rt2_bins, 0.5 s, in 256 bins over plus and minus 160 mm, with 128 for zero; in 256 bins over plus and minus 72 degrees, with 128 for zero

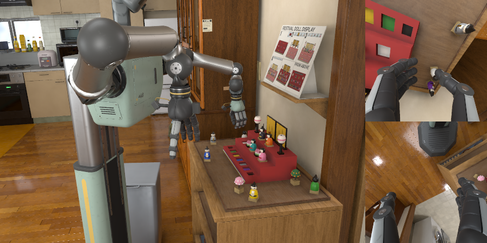R 336 -185 369, 0 0 -100, 0 100 0, 126, tips 0 -75 145, 23 74 147, 0 74 147, -23 74 147. L 319 692 153, 1 9 -100, -70 71 6, 37, tips 0 28 145, 23 -26 147, 0 -26 147, -23 -26 146. Base. Camera 675 -1021 727, -35 88 -30, 93 36 -4

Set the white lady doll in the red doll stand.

0 128 128 128 128 128 128 0 128 128 128 128 128 128 128 128 128 128 128 128 136 188 105 124 119 200 182 128 128 128 128 128 128 128 128 128 128 128 128 128 128 128
